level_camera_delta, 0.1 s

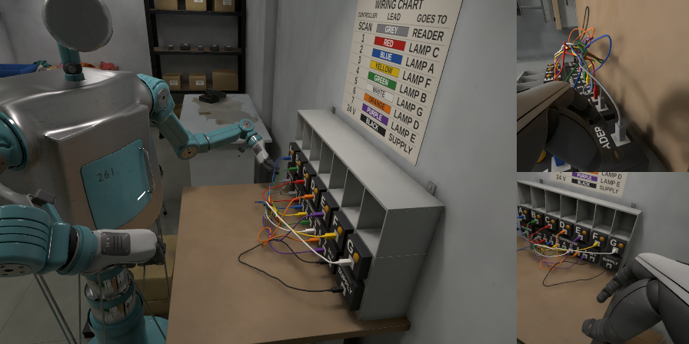R -190 404 430, -5 86 51, 97 -8 23, 16, tips 16 25 125, 15 69 126, 7 44 74. L 97 604 1195, 76 66 1, -1 0 100, 16, tips 16 -25 124, 15 -69 125, 6 -43 74. Base. Camera 692, 1 46 89, 100 -3 0

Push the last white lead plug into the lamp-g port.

R500500500500500500499t500500500i500500500m500499500 L523519474500499500499t500500500i500500500m500499500
